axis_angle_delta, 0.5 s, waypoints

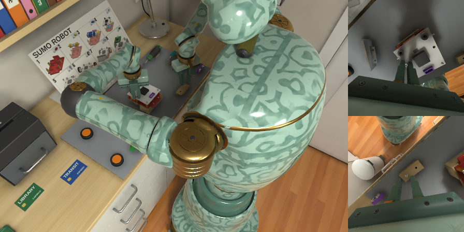R 342 -191 61, -1 0 -100, 47 88 0, 24. L 453 6 83, -1 1 -100, -74 -68 0, 8. Base. Camera -42 491 897, 31 -49 -82, -84 -55 1

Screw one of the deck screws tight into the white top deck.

right position: 0.0 0.0 0.0
left position: 0.0 0.0 -0.2; rotation: -0.01 0.00 -1.00 60.1; gripper: 0.0
base: 0.0 0.0 0.0
